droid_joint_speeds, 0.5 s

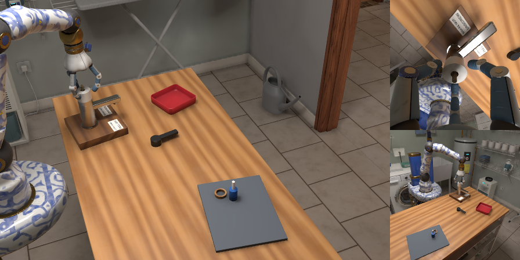R joints -11 11 35 103 -7 67 114, 364 266 1015, 0 0 -100, 41 -91 1, 57, tips 0 -37 147, 32 18 146, -32 18 146. Torso joints 474. Base. Camera 238 -1134 1847, 28 75 -60, 93 -38 -3

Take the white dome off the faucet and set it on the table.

[-0.01, 0.02, -0.01, 0.05, -0.02, -0.07, 0.02, 0.59, 0.000, 0.003, -0.001, -0.001, -0.001, 0.002, 0.002, 0.000, 0.001, 0.000, 0.000, 0.000, 0.000]
